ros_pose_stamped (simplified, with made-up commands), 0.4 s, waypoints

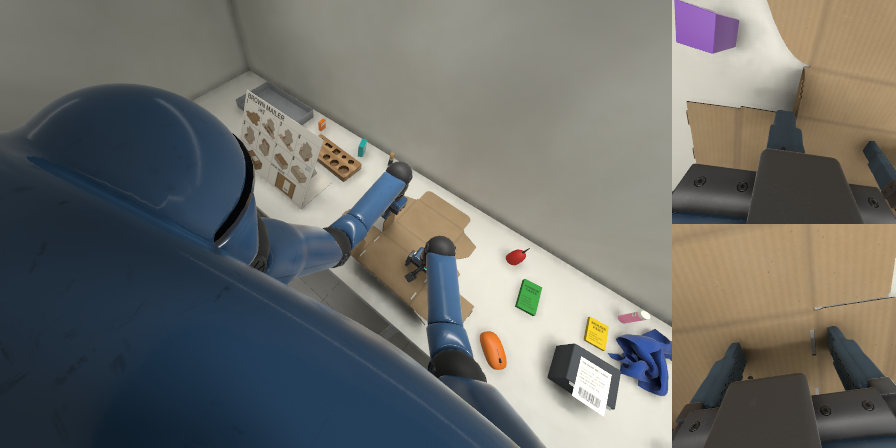R 507 25 16, 9 0 -100, -1 -100 0, 93. L 579 241 80, 0 0 -100, -4 -100 0, 0. Base. Camera 75 44 890, 37 33 -87, 66 -75 0
right_pose: {position: {x: 0.5072, y: 0.0252, z: 0.0157}, orientation: {x: -0.999, y: 0.005, z: -0.045, w: 0.001}}
right_gripper: {position: 0.0932}
left_pose: {position: {x: 0.5785, y: 0.2410, z: 0.0796}, orientation: {x: 1.000, y: -0.019, z: 0.002, w: 0.000}}
left_gripper: {position: 0.0000}
base: {forward: 0.0000, left: 0.0000, turn_left: 0.000}

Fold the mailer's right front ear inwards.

right_pose: {position: {x: 0.5044, y: 0.0225, z: 0.0124}, orientation: {x: -0.999, y: 0.001, z: -0.043, w: 0.001}}
right_gripper: {position: 0.0940}
left_pose: {position: {x: 0.5610, y: 0.2394, z: 0.0743}, orientation: {x: 1.000, y: -0.019, z: 0.001, w: -0.001}}
left_gripper: {position: 0.0270}
base: {forward: 0.0000, left: -0.0001, turn_left: 0.000}
